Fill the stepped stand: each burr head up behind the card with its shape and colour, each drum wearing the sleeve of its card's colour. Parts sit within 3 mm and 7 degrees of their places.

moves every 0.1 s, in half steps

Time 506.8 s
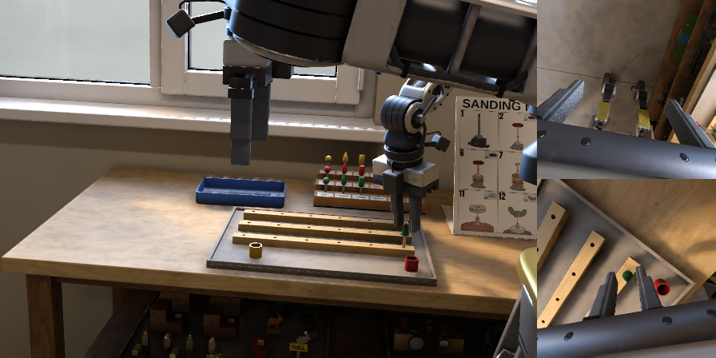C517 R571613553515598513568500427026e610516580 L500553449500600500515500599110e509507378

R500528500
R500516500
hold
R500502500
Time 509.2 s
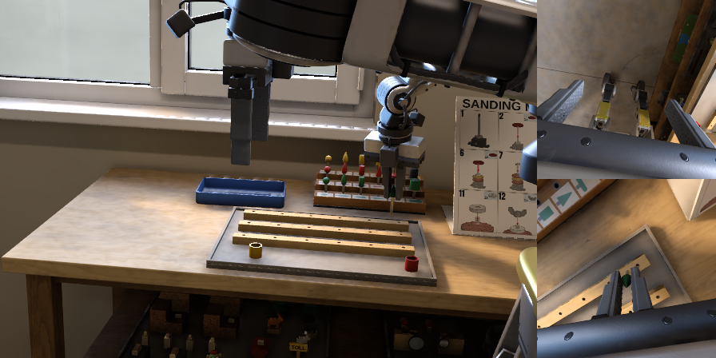C517 R571610593508598518591500458013e617505577 L500553449500600500515500599110e509507378

R498500604500462500500
R498500604502464500500
R498500600502468500500
R499500592500472500500
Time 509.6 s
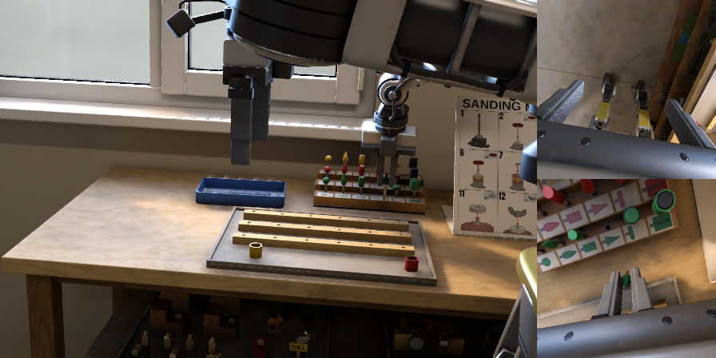C517 R571610615504598519598500482013e615507578 L500553449500600500515500599110e509507378

R498500580500478500500
R499500566502486500500
R500502554502492500500
R501504542
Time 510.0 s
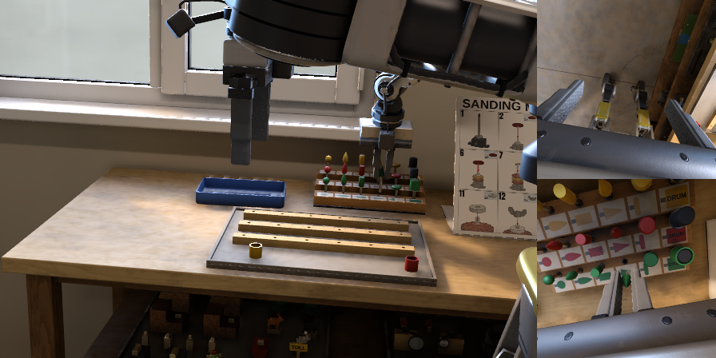C517 R571610628502598520600500491013e612512579 L500553449500600500515500599110e509507378

R500506524500498500500
R499506510
hold
R500502500
hold
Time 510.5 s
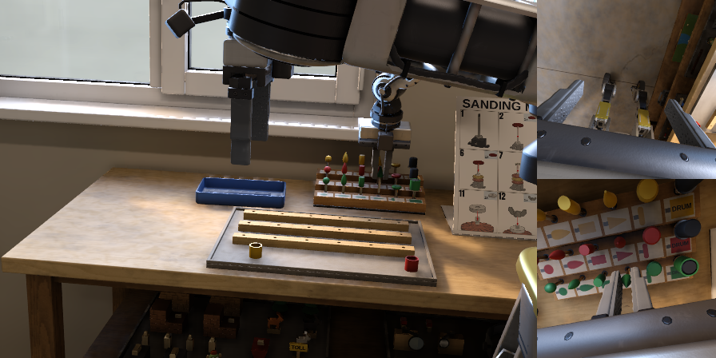C517 R570611631502598520600500492013e611515580 L500553449500600500515500599110e509507378

hold
hold
R500504502
R500508504
R500510502
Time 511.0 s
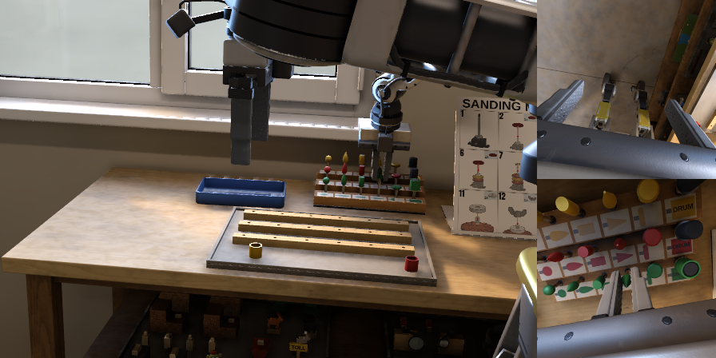C517 R570613632502598520600500491013e610516580 L500553449500600500515500599110e509507378

R500510500
R500512500
R500512500
R500510500
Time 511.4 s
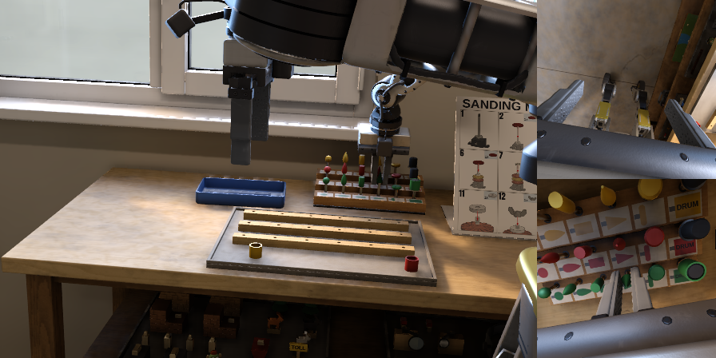C517 R570615632502598520600500492013e610517580 L500553449500600500515500599110e509507378

R502510500
R502512500
R500512500
R500510500
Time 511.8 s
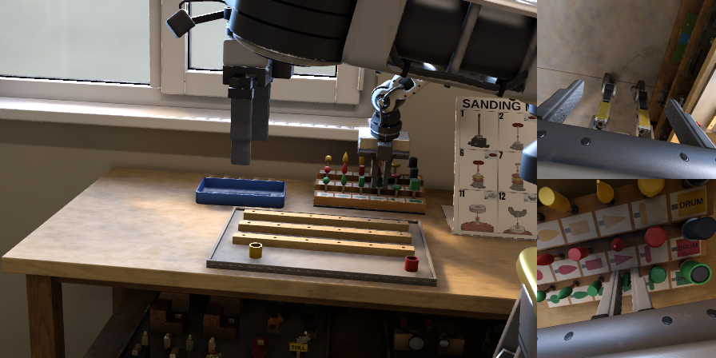C517 R570617632502598520600500491013e609518580 L500553449500600500515500599110e509507378

hold
hold
R500500500500500500510
R500500500500500500508
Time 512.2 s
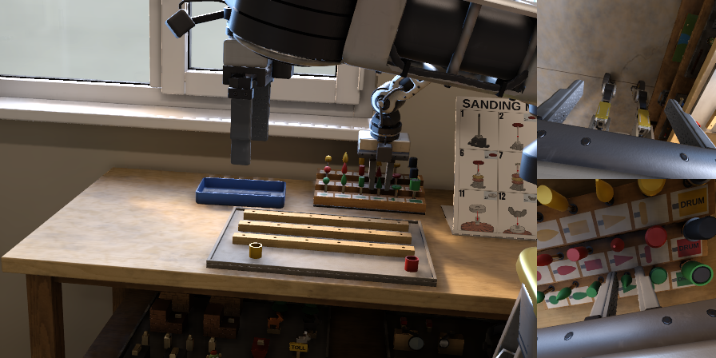C517 R571618632502598520600500492023e608519580 L500553449500600500515500599110e509507378

hold
R500492500
R500482500
R500468498
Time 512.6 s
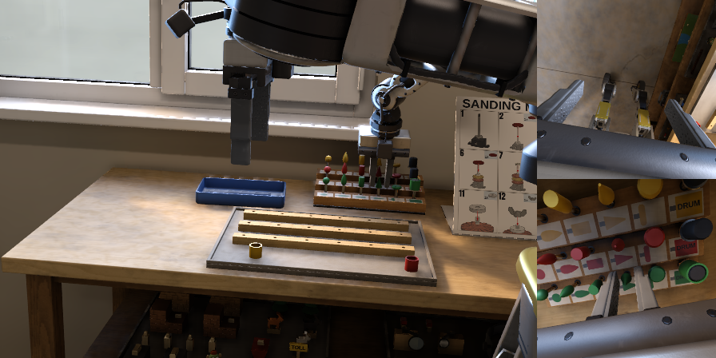C517 R571615632502598520600500491021e609518580 L500553449500600500515500599110e509507378

R498456496
R490464479500496500500
R478484454500490500513
R467498430500484500500e516486495
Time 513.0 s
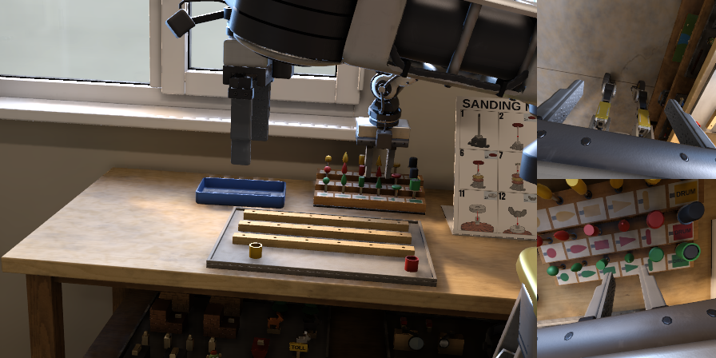C517 R567609625501598520600500497034e612512579 L500553449500600500515500599110e509507378

R457500415500478500500
R451500408500472500500
R447500406500470500500
R443502406498466500500
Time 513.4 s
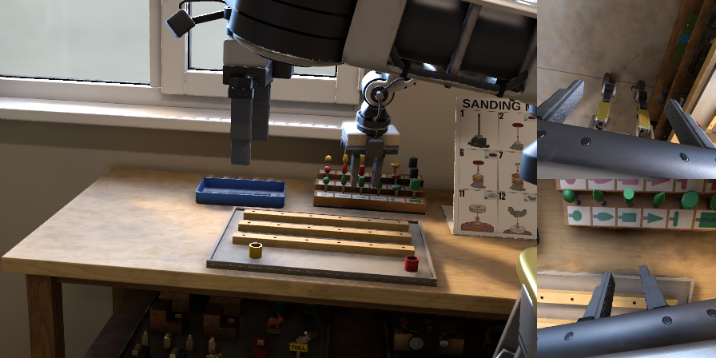C517 R556609604496598520598500518034e613511579 L500553449500600500515500599110e509507378

R441502406498464500500
R439500410500464500500
R437500415500464500500
R435500417498462500500
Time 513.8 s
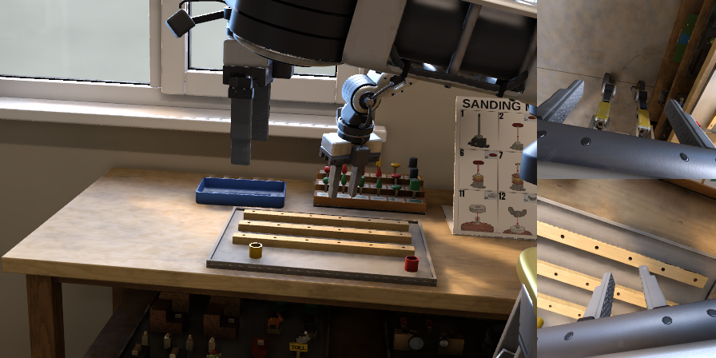C517 R544609587492598519591500541034e609516580 L500553449500600500515500599110e509507378

R434500419498462500500
R430500419500462500500
R426502420500462500500
R424502422500464500500
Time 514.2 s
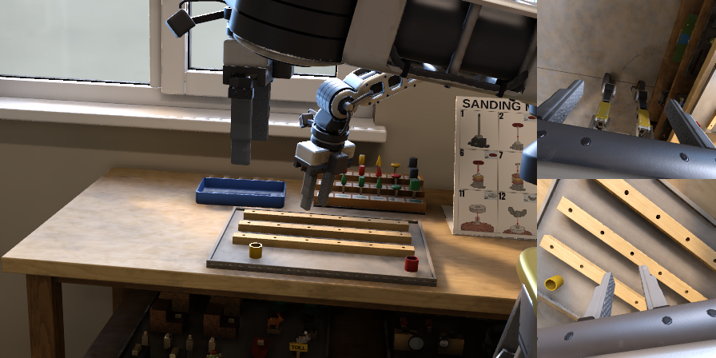C517 R527610567486598515573500568034e600528580 L500553449500600500515500599110e509507378

R422500424500466500500
R422502428500470500500e429554483
R425506434500474500500
R433512443500480500500
